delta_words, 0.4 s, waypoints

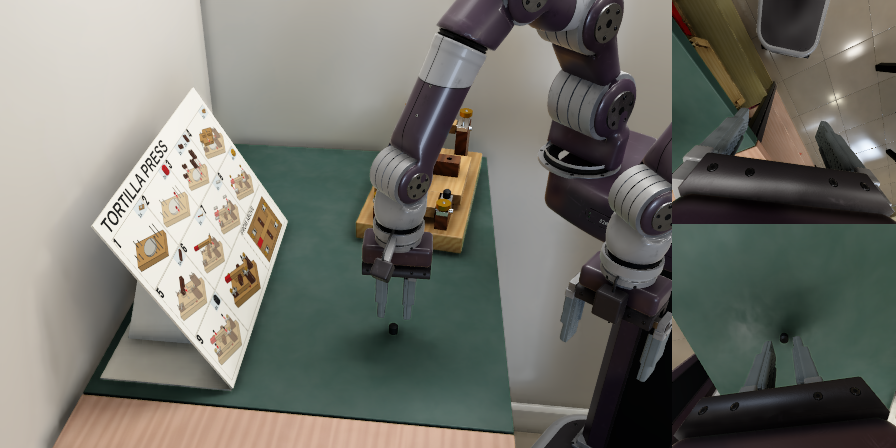R 81 691 810, 0 100 0, -99 0 12, 27. L 343 648 676, 0 100 0, 73 0 -68, 94. Base. Camera 1602, 0 56 83, 100 1 0

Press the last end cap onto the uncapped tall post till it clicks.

R down 37 away 2 tipaway 0 L right 0 tipaway 0 B500500500
